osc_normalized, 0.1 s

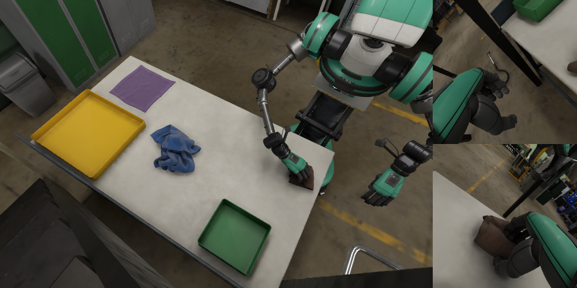R 504 46 22, -2 27 -96, -8 96 27, 41, tips 15 21 124, 21 77 125, 4 78 125, -12 76 121, -27 77 110. L 480 295 149, -2 -1 -100, -100 0 2, 41, tips 15 -19 124, 21 -75 125, 4 -74 125, -13 -75 122, -28 -77 109. Base. Camera 1090 26 1044, -40 -30 -86, -62 79 1

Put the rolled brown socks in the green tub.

[-0.001, 0.011, -0.003, 0.000, 0.000, 0.000, 0.48, 0.002, 0.018, -0.002, 0.000, -0.018, 0.000, 0.000, -0.014, -0.001, 0.000, -0.011, 0.000, 0.000, -0.019, 0.000, 0.000, 0.000, 0.000, 0.000, 0.000, 0.000, 0.16, 0.000, 0.000, 0.000, 0.000, 0.000, 0.000, 0.000, 0.000, 0.000, 0.000, 0.000, 0.000, 0.000, 0.000, 0.000, 0.000, 0.000, 0.000]
